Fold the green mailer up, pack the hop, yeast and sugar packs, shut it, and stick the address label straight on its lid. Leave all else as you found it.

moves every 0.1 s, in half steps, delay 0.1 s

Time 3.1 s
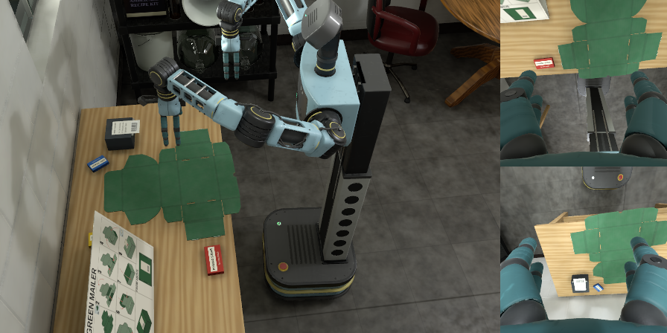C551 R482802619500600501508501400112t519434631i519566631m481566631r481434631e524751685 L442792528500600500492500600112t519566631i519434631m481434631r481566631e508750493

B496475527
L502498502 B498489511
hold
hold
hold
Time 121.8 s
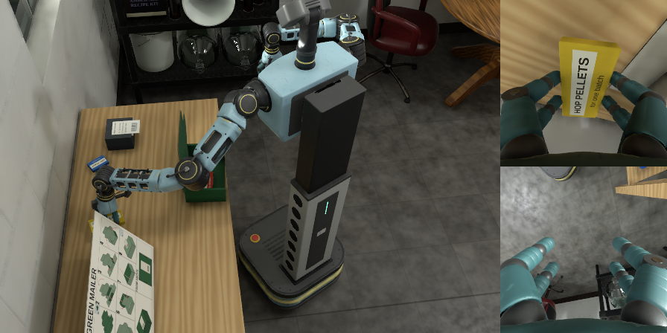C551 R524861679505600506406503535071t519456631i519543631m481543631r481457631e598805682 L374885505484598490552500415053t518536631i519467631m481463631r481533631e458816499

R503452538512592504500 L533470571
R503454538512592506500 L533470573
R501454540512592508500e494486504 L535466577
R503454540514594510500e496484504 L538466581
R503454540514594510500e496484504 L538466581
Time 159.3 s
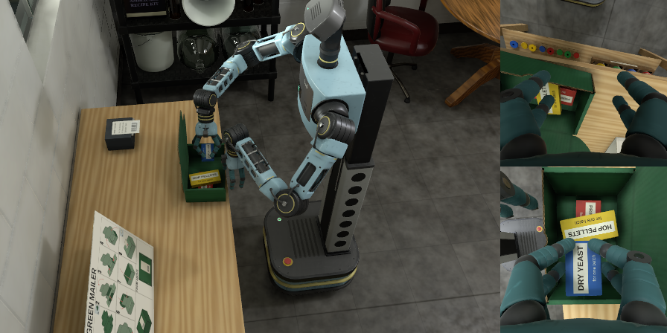C551 R459875570501591458400499495014t519483628i519513628m481530631r481469631e498823657 L489876545494600499530501405082t518549631i519451631m481451631r481549631e539838486

R489500424496502498500 L587496458502500488500
R493498448 L567498469
hold
hold
R500500500500500500500 L506500500500500498500
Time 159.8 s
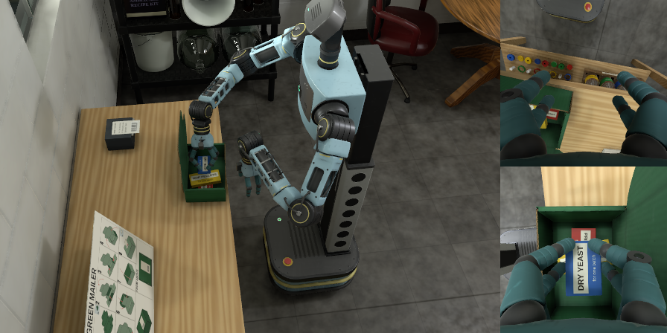C551 R457875558502590456400500495014t519483628i519513628m481530631r481469631e495824648 L502876538499600500530500405082t518549631i519451631m481451631r481549631e547836479

hold
hold
hold
hold
R502498502
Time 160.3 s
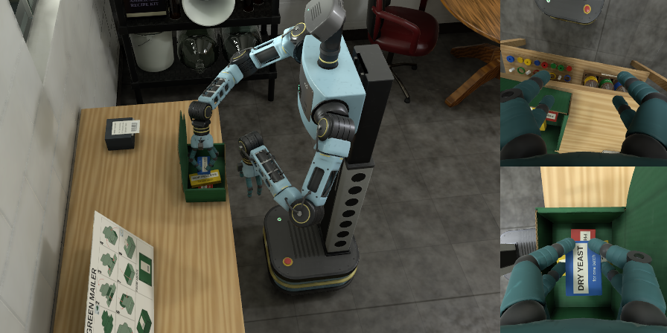C551 R457875558502590456400500495014t519483628i519513628m481530631r481469631e495824647 L502876538500600500530500405082t518549631i519451631m481451631r481549631e547836479

R502504502
R502530502
R502558502
R502572500
R502570500
R502558502
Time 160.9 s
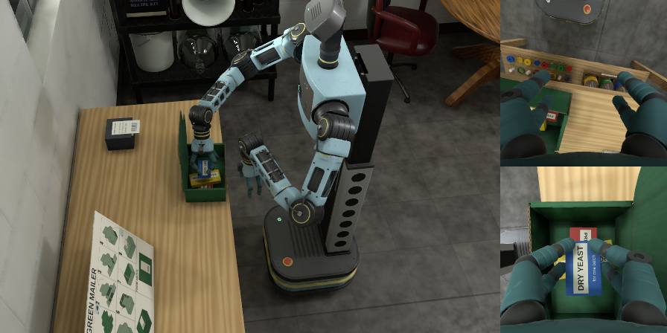C551 R457884558502590456400500495014t519483628i519513628m481530631r481469631e497827645 L502876538500600500530500405082t518549631i519451631m481451631r481549631e547836479

R504544502
R504528502t500494502i500507502m500490498r500510499
Rt500484503i500518504m500502500r500499500
Rt500479502i500526503m500510500r500491500
Rt500483501i500522502m500511500r500490500
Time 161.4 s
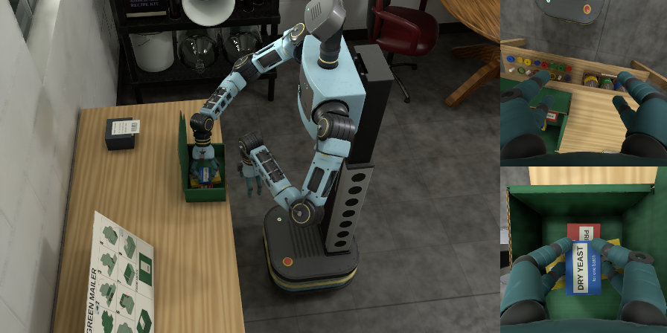C551 R457891558502590456400500495034t519472631i519523630m481531631r481468631e499829644 L502876538500600500530500405082t518549631i519451631m481451631r481549631e547836479

Rm500511500r500491500
Ri500506500m500508500r500496500
Rm500506500r500498500
hold
Rm500499500
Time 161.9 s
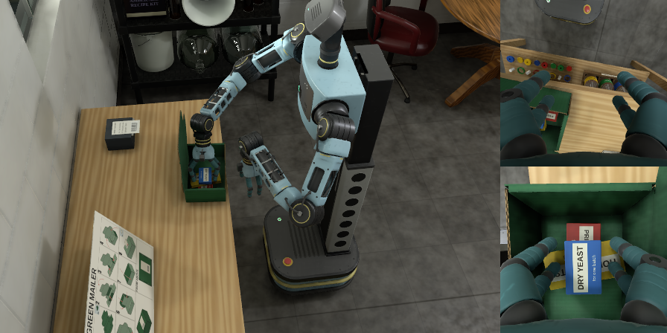C551 R457891558502590456400500495064t519460631i519540631m481544631r481459631e499829644 L502876538500600500530500405082t518549631i519451631m481451631r481549631e547836479

Rm500497500
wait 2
R502474502
R502448502m500499500
R502424502500498502500
R504414504500490504500i500499500m500499500r500501500e480468518
